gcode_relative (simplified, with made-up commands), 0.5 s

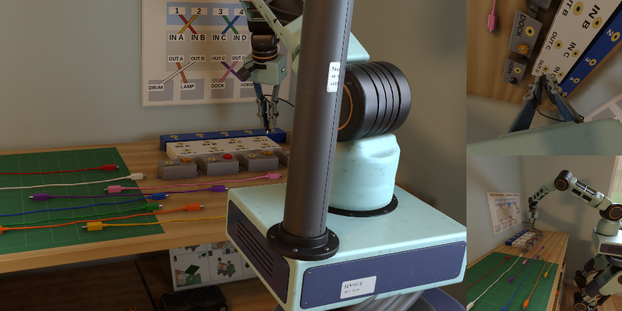R 666 -177 105, 17 -21 -96, 77 64 0, 12. Base. Camera -597 453 501, 87 -37 -34, -37 -93 6

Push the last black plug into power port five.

G91 G1 X45.4 Y-28.8 Z-13.3 A-12.8 B-10.8 C12.8 S7.0
